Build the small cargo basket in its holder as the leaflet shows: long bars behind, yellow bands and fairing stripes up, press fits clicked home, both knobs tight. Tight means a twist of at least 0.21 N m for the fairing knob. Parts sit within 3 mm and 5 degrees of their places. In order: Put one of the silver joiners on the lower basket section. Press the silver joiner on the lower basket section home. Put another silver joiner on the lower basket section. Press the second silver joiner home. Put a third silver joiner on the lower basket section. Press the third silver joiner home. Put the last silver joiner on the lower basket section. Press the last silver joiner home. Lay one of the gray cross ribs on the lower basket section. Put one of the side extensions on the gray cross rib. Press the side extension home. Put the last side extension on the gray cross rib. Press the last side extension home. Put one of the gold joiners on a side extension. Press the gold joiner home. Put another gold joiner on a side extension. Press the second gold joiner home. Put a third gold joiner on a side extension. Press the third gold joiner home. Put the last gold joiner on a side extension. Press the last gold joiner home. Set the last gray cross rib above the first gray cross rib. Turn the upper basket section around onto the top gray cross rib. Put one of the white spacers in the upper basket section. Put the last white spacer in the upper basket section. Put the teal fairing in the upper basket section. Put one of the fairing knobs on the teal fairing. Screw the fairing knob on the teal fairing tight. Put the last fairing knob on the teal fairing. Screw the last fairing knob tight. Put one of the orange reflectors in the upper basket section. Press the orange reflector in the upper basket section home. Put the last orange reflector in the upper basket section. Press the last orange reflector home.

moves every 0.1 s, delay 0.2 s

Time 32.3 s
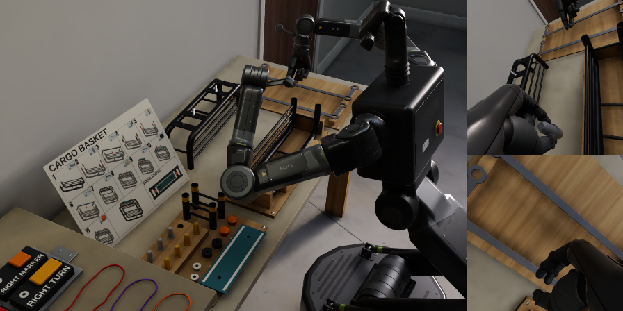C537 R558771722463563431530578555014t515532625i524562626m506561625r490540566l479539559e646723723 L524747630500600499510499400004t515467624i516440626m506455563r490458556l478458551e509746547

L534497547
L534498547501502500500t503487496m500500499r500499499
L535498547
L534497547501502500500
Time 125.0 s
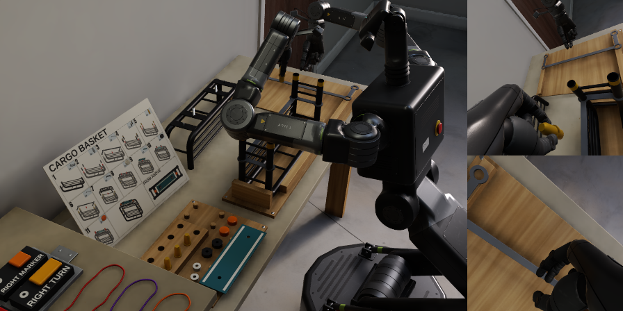C537 R575771755464563431529578555019t515530624i524564626m506564625r490541566l479539559e647721723 L547721658500600499506499400005t516468624i516442626m507455563r490457556l478459551e511716580

L526501544501501500500
L521506536501501500500
L513513521
L505516508
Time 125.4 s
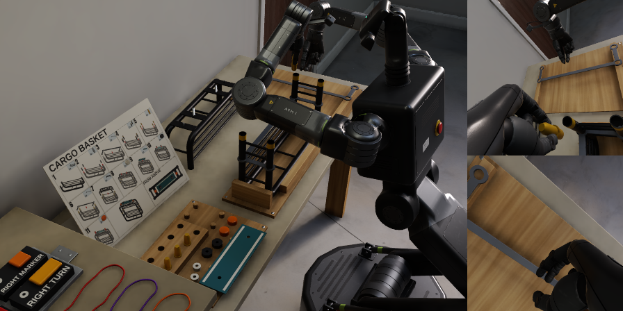C537 R575771755463563431529578555019t515530624i524564626m506564625r490541566l479539559e647721723 L557722676500600499504499400005t516468624i516442626m507455563r490457556l478459551e519710594

L501511500
L500503499
hold
hold
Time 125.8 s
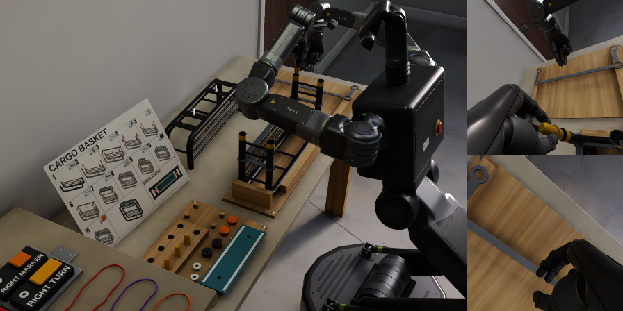C537 R574771755464563431529578555019t515530624i524564626m506564625r490541566l479539559e647721723 L558727679500600500504500400005t516468624i516442626m507455563r490457556l478459551e519713595

L500500499
L499505499502500501500
L498511499
L499515499502500501500
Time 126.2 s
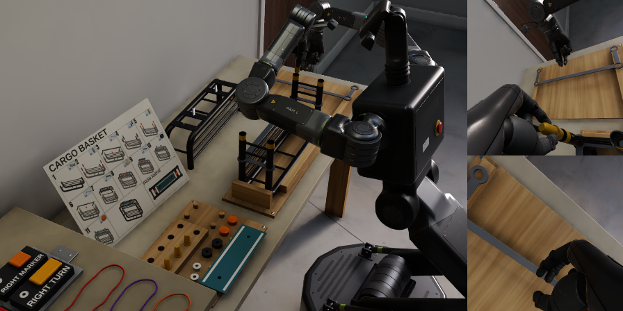C537 R575771755463563431529578555019t515530624i524564626m506564625r490541566l479539559e647721723 L558727679500600501504501400005t516468624i516442626m507455563r490457556l478459551e519713595

L500516499
L501511499t501487497
hold
hold
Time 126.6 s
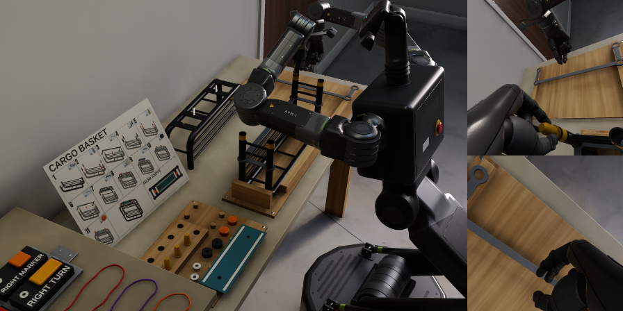C537 R575771755464563431529578555019t515530624i524564626m506564625r490541566l479539559e647721723 L558733679499600502504502400005t516468624i516442626m507455563r490457556l478459551e518717594

hold
Lt501490497i502511496
Lt500497499i500504499
Lt500501500i500499500
Lt500501500
Lt500502500i500498500
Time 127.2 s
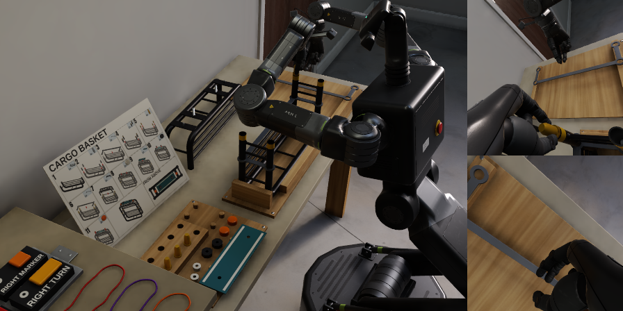C537 R575771755464563431529578555019t515530624i524564626m506564625r490541566l479539559e647721723 L558734679499600502504502400006t515469624i516442626m507455563r490457556l478459551e518718594

Lt500502500i499498500
Lt500505500i499493500m500500502r500501501l500501501
Lt500506500i499491500r500501502l500501504
Lt500503500m500501507r500502506l500501503
Li500497500m500503506r500501504l501501506
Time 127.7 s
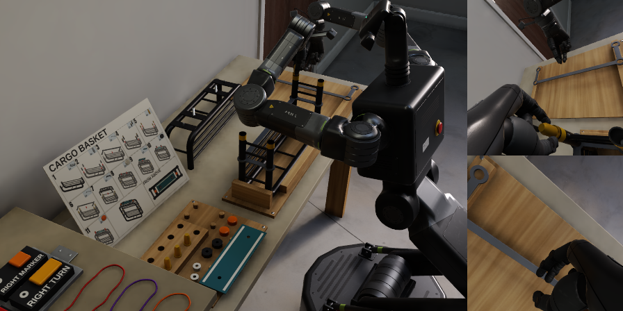C537 R575771755464563431529578555019t515530624i524564626m506564625r490541566l479539559e647721723 L558734679499600502504502400013t515474624i515436626m507455564r490458556l478459552e518718594

Lm500501507r500503504l501501504
Lm500500505r500502503l501501504
L500497498r500501503
L500491498499500500500
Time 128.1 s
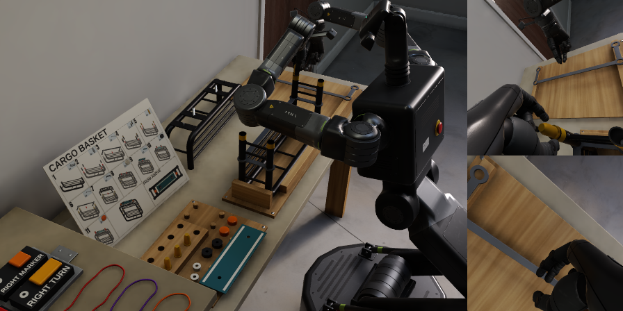C537 R575771755464563431529578555019t515530624i524564626m506564625r490541566l479539559e647721723 L558734679499600502504502400017t515476624i515431626m507457571r490460562l479461558e518718594

L500483499r500500502
L501476503499501499500m499500501r500499502
L501476506499501499500
L500487510m500500501
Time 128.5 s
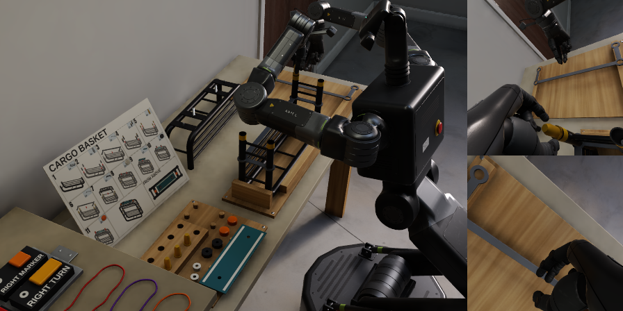C537 R575771755464563431529578555019t515530624i524564626m506564625r490541566l479539559e647721723 L558730679499600501504501400017t515476624i515431626m507457573r490461565l479461559e519714595

L500501511
L500511508
L500513503
L500512499
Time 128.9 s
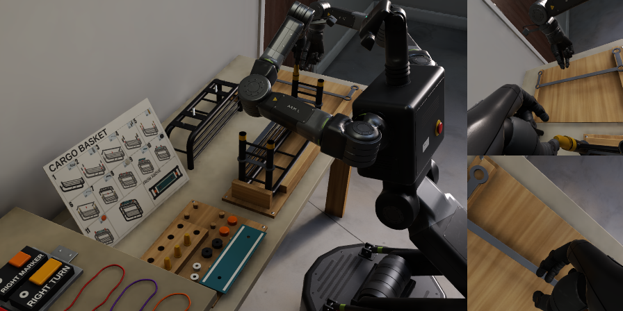C537 R575771755463563431529578555019t515530624i524564626m506564625r490541566l479539559e647721723 L558726684500600500503500400017t515476624i515431626m506457574r490460566l479461559e522713599

L500510499t501498500
L499501500
L499491500
L500489500
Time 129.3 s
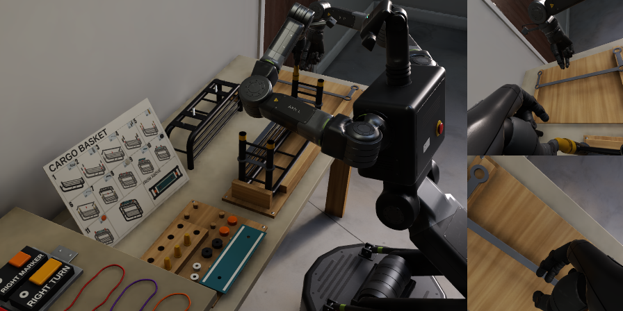C537 R575771755464563431529578556019t515530624i524564626m506564625r490541566l479539559e646721723 L558727684500600500503500400017t514476624i515431626m507457574r490460566l479461559e522713599

Lt500497500
Lt500499500
hold
hold
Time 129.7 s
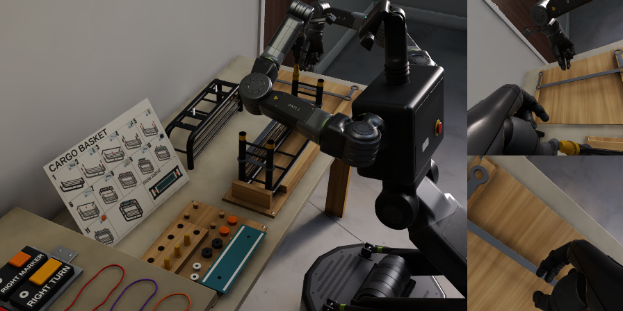C537 R575771755463563431529578555019t515530624i524564626m506564625r490541566l479539559e647721723 L558724684500600500503500400016t515475624i515431626m507457574r490460566l479461559e522711599

hold
L498490495t499502500i500499499e500491498
L495482489500499500500t499504500i500497499
L487482474
L479491458500499500500t500502500i500498500
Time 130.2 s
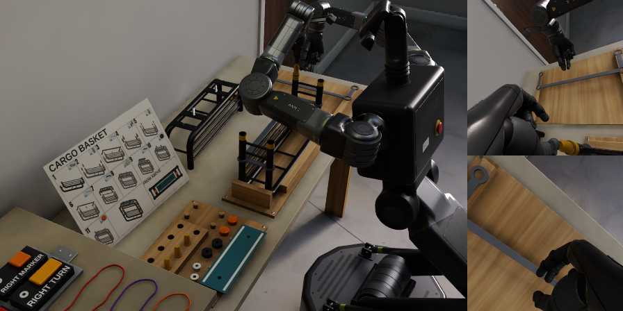C537 R575771755464563431529578555019t515530624i524564626m506564625r490541566l479539559e647721723 L557722683500600500503500400017t515476624i515431625m507457574r490460566l479461559e522709598

L472497448500499500500
L470498445500498500500
L471498445
L472498445499498500500
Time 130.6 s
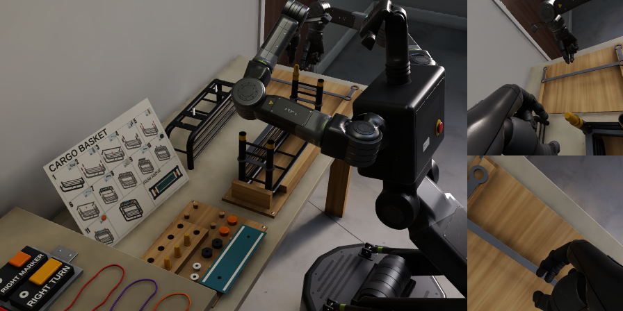C537 R574771755464563431529578555019t515530624i524564626m506564625r490541566l479539559e646721723 L549719668500600501505501400021t515478624i515428625m507457574r490460566l479461559e513712583

L471499445
L471499445499499500500
L470499444499498499500e491508445
L471498445
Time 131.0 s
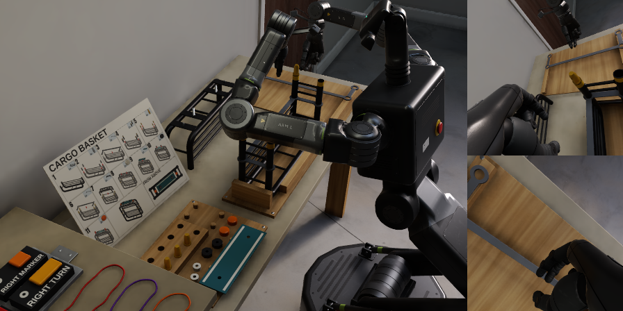C537 R575771755463563431529578555019t515530624i524564626m506564625r490541566l479539559e647721723 L537719647499600501507501400021t515478624i515428625m507457574r490460566l479461559e506716563

L471498445500498500500
L471498445
L471499445499499500500
L471499446499499500500
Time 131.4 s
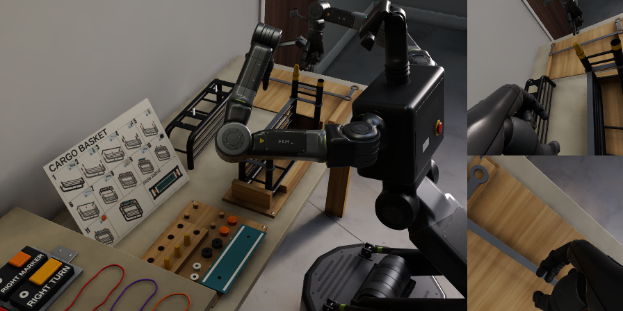C537 R575771755464563431529578555019t515530624i524564626m506564625r490541566l479539559e646721723 L525719625500600501510501401021t515478624i515428625m507457574r490460566l479461559e505720541

L471500446499498500500
L471502445500498500500
L472506446
L472511446500498500500
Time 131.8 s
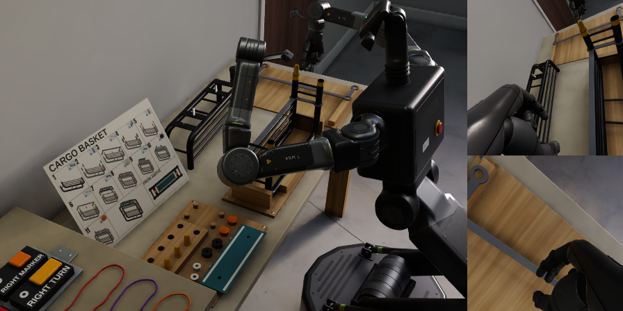C537 R575771755464563431529578555019t515530624i524564626m506564625r490541566l479539559e646721723 L513719604500600500512500401021t515478624i515428625m507457574r490460566l479461559e510723520

L472515447
L472519448499498500500
L473523450499498500500
L474527451
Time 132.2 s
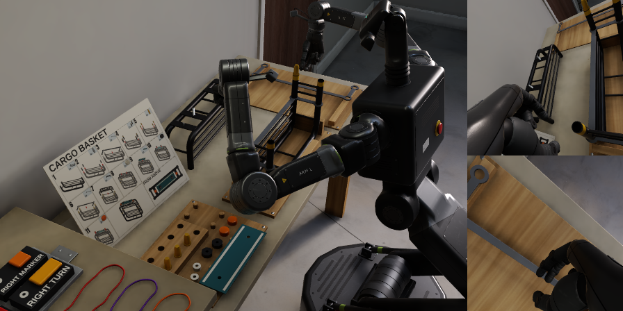C537 R574771755464563431529578555019t515530624i524564626m506564625r490541566l479539559e646721723 L502724583500600501514501401021t515478624i515428625m507457574r490460566l479461559e521725500

L475529452500498500500
L476529453
L476529453500498500500e532476477
L475529453e526482484
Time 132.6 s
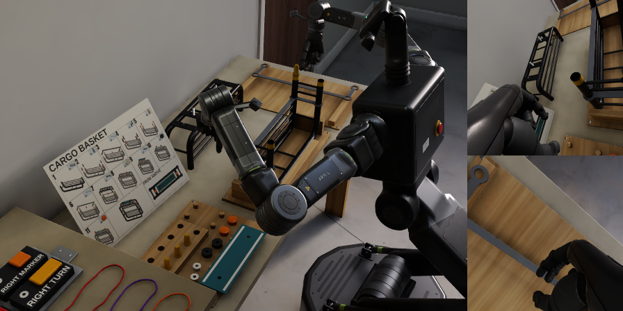C537 R574771755464563431529578555019t515530624i524564626m506564625r490541566l479539559e646721723 L492733567500600500516500401021t515478624i515428625m507457574r490460566l479461559e534720486

L475529454500498501500
L476531454
L477533456500499500500
L479536460500499500500
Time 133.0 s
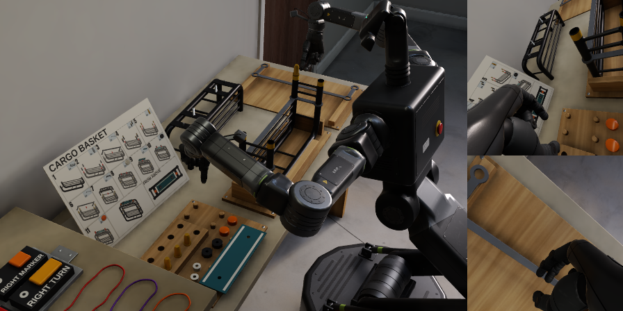C537 R574771755464563431529578555019t515530624i524564626m506564625r490541566l479539559e646721723 L481747546500600500519500402021t515478624i515428625m507457574r490460566l479461559e546710479

L484540469
L491542480
L496537491
L499530497
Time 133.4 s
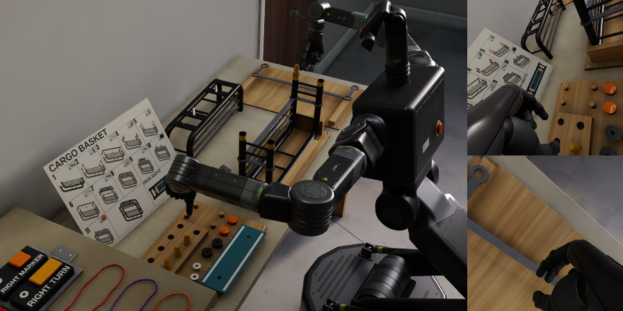C537 R574771755464563431529578556019t515530624i524564626m506564625r490541566l479539559e646721723 L473762532500600501520501402021t515478624i515428625m507457574r490460566l479461559e546711479

L501516500
hold
L501499500500499500500
hold
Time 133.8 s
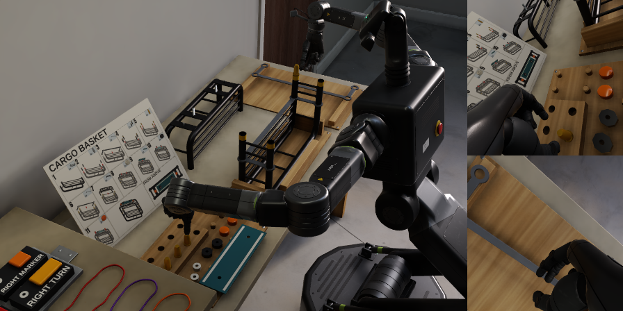C537 R574771755464563431529578556019t515530624i524564626m506564625r490541566l479539559e646721723 L472772530500600500520500402021t515478624i515428625m507457574r490460566l479461559e545711479

hold
L501506500t500494500i500504500
L501514501
L501523501499500500500i500504500
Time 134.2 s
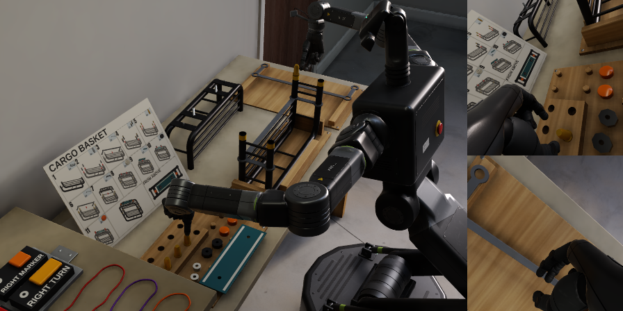C537 R574771755464563431529578556019t515530624i524564626m506564625r490541566l479539559e646721723 L472772530500600500521500402021t515478624i515428625m507457574r490460566l479461559e545711479

L501526501t500496500i500504500
L501525500t500496500i500504500
L501519499t500496500i500504500
L501511499t500496500i500504500
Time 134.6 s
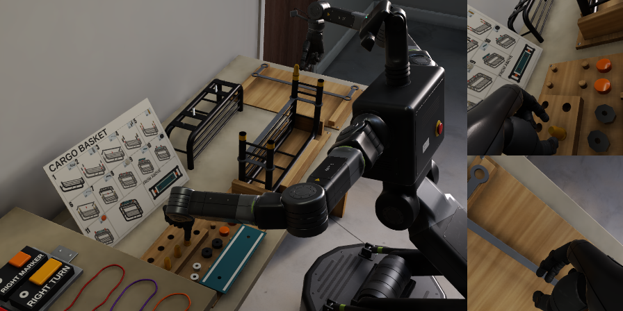C537 R574771755464563431529578556019t515530624i524564626m506564625r490541566l479539559e646721723 L472781530500600499521499402012t515472624i515432625m507457574r490460566l479461559e543713480

Lt500496500i500504500
Lt500496500i500504500
Lt500501500
Lt500496499i500504499m500500499
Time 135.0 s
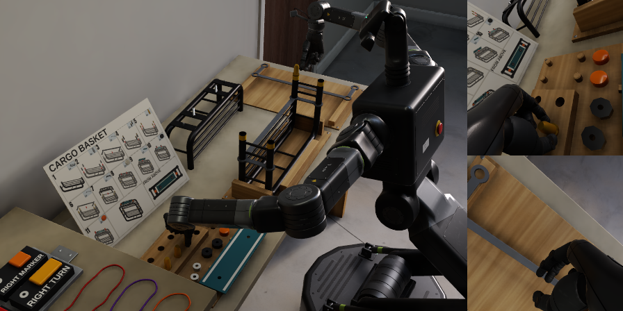C537 R574771755464563431529578556019t515530624i524564626m506564625r490541566l479539559e646721723 L472786530500600499521499402005t515467625i515437626m507457574r490460566l479461559e542714480

Lt501490497i502509497m500500497r500500497l500499498
Lt501486495i502512496l501500497
Li502511496m500500497r500500497l501500497
Lt501487496i501512496m500500497r500500497l501500498
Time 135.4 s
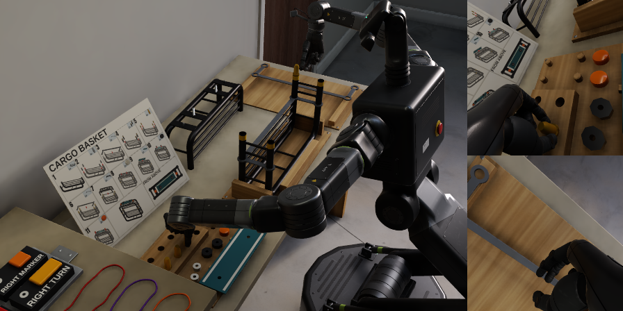C537 R574771755464563431529578556019t515530624i524564626m506564625r490541566l479539559e646721723 L472786530500600499521499402004t515466624i516439625m507457573r491460564l479461558e542714480

Lm500500497l500500498
L501498500i502512496m500500497r500500497l500500498
L501498501
Lt502487496m500500497r499500497l500499498
